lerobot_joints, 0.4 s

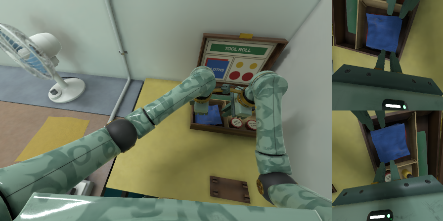R joints 27 12 -3 109 88 -150 -10, 481 -237 887, 21 19 -96, 98 -10 19, 15. L joints 53 -15 -52 69 64 -112 -3, 488 -136 883, 16 -22 -96, -98 10 -19, 15. Torso joints 332. Base. Head 3 54. Camera 141 4 1358, 58 3 -81, 5 -100 0
{"right_j1.pos": 26.6, "right_j2.pos": 12.2, "right_j3.pos": -3.0, "right_j4.pos": 109.5, "right_j5.pos": 87.7, "right_j6.pos": -150.3, "right_j7.pos": -9.8, "right_grip.pos": 13, "left_j1.pos": 53.2, "left_j2.pos": -15.0, "left_j3.pos": -51.6, "left_j4.pos": 68.9, "left_j5.pos": 64.3, "left_j6.pos": -112.2, "left_j7.pos": -3.0, "left_grip.pos": 13, "t1.pos": 332.4, "forward.pos": 0.0, "left.pos": 0.0, "turn_left.pos": 0.0, "pan.pos": 2.9, "tilt.pos": 54.4}

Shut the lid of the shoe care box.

{"right_j1.pos": 26.6, "right_j2.pos": 12.2, "right_j3.pos": -3.2, "right_j4.pos": 109.5, "right_j5.pos": 87.7, "right_j6.pos": -150.4, "right_j7.pos": -9.6, "right_grip.pos": 13, "left_j1.pos": 51.7, "left_j2.pos": -11.5, "left_j3.pos": -49.9, "left_j4.pos": 76.8, "left_j5.pos": 68.3, "left_j6.pos": -119.3, "left_j7.pos": 0.6, "left_grip.pos": 30, "t1.pos": 332.5, "forward.pos": 0.0, "left.pos": 0.0, "turn_left.pos": 0.0, "pan.pos": 3.1, "tilt.pos": 54.4}
